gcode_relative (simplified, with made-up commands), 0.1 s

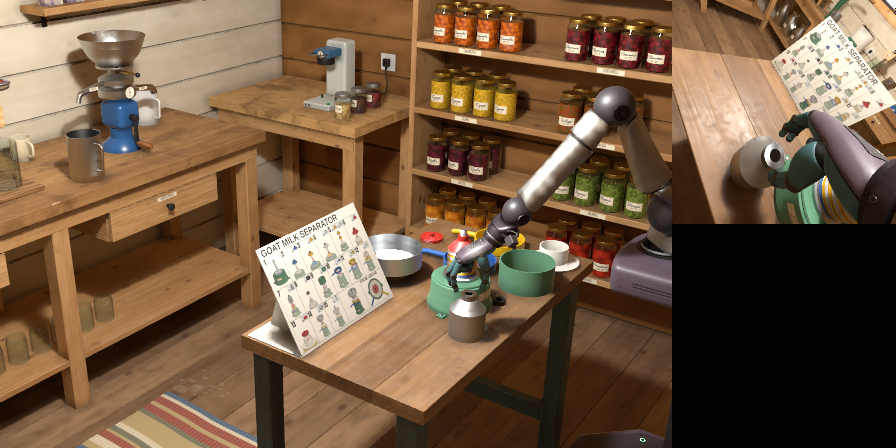R 447 348 145, 0 0 -100, 81 58 0, 54, tips 15 12 124, 24 81 125, 7 81 125, -10 41 66, -21 39 59. Base. Camera -487 2166 1178, 56 -73 -39, -80 -60 0

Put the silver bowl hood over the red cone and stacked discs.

G91 G1 X0.0 Y-0.2 Z-6.0 A0.0 B0.0 C0.0 S54.4
